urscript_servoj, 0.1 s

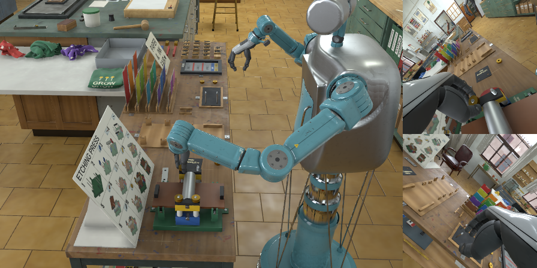R joints -11 55 44 136 65 -95 18, 345 -421 210, 0 0 -100, 100 0 0, 27, tips 14 26 124, 21 68 125, 4 68 125. L joints 62 34 -41 69 84 -83 -56, 565 223 120, 0 0 -100, -25 97 0, 16, tips 22 -33 123, 24 -67 126, 5 -61 124. Torso joints 350. Base. Camera 460 1332 949, 3 -85 -53, -100 -3 0
servoj([-0.1925, 0.9518, 0.7611, 2.3777, 1.1384, -1.6517, 0.3214]) # right
rq_move(183) # right
set_thumb([0.014, 0.026, 0.124]) # right
set_index([0.021, 0.068, 0.125]) # right
set_middle([0.004, 0.068, 0.125]) # right
servoj([1.0824, 0.5883, -0.7109, 1.1978, 1.4615, -1.4416, -0.9749]) # left
rq_move(212) # left
set_thumb([0.022, -0.033, 0.123]) # left
set_index([0.024, -0.067, 0.126]) # left
set_middle([0.005, -0.061, 0.124]) # left
set_torso([0.350])
set_base([0.000, 0.000, 0.0000])

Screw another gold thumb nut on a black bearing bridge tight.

servoj([-0.1962, 0.9460, 0.7712, 2.3823, 1.1411, -1.6558, 0.3177]) # right
rq_move(182) # right
set_thumb([0.015, 0.026, 0.124]) # right
set_index([0.021, 0.067, 0.125]) # right
servoj([1.1653, 0.5140, -0.7411, 1.0119, 1.5231, -1.5888, -1.2803]) # left
rq_move(255) # left
set_thumb([0.013, -0.050, 0.117]) # left
set_index([0.023, -0.051, 0.122]) # left
set_middle([0.006, -0.056, 0.122]) # left
set_base([0.000, 0.000, -0.0001])
